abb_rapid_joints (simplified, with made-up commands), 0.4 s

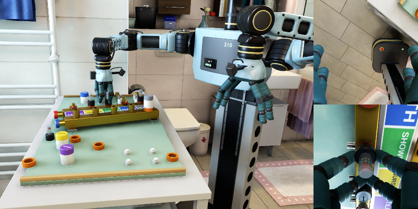R joints 87 61 -86 98 -92 91 146, 489 -297 85, 0 0 -100, 32 95 0, 19, tips 18 -18 130, 19 18 131, -19 5 126, -19 -5 126. L joints 122 61 -109 98 -74 97 -54, 472 310 207, 0 0 -100, 0 -100 0, 112, tips 19 66 131, 19 -66 131, -19 -66 131, -19 66 131. Torso joints 662. Base. Camera 1105 635 432, -67 -68 -31, -72 70 4
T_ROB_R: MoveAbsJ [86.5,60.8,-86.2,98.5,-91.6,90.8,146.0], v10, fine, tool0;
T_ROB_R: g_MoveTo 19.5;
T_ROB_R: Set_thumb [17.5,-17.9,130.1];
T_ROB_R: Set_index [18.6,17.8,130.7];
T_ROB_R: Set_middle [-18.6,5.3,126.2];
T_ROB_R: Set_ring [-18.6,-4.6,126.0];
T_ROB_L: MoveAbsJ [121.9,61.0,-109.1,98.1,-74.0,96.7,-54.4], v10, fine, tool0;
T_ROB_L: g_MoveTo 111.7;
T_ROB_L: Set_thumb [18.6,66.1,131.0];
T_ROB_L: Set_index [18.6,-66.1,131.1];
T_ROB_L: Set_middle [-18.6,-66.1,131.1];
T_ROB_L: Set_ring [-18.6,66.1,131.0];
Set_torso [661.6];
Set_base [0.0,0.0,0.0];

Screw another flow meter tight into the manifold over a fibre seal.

T_ROB_R: MoveAbsJ [86.0,61.6,-85.7,98.8,-91.6,90.9,160.5], v20, fine, tool0;
T_ROB_R: g_MoveTo 4.4;
T_ROB_R: Set_thumb [18.4,4.9,120.3];
T_ROB_R: Set_index [18.6,-15.2,111.7];
T_ROB_R: Set_middle [-18.6,-14.5,114.4];
T_ROB_R: Set_ring [-18.6,14.5,114.1];
Set_base [0.0,0.1,0.0];
